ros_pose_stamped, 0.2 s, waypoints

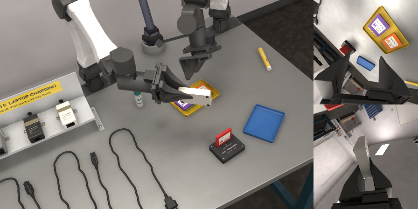R 485 -136 213, 70 71 0, -67 67 32, 18. L 352 -40 141, 46 -12 -88, -52 76 -38, 75. Camera 1064 -492 918, -62 27 -73, 50 86 -11
right_pose: {position: {x: 0.4852, y: -0.1360, z: 0.2130}, orientation: {x: -0.163, y: 0.689, z: 0.374, w: 0.599}}
right_gripper: {position: 0.0180}
left_pose: {position: {x: 0.3516, y: -0.0401, z: 0.1405}, orientation: {x: -0.315, y: 0.917, z: -0.137, w: 0.203}}
left_gripper: {position: 0.0750}

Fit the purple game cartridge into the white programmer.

right_pose: {position: {x: 0.4849, y: -0.1363, z: 0.2119}, orientation: {x: -0.163, y: 0.689, z: 0.374, w: 0.599}}
right_gripper: {position: 0.0080}
left_pose: {position: {x: 0.3441, y: -0.0470, z: 0.1224}, orientation: {x: -0.263, y: 0.930, z: -0.100, w: 0.235}}
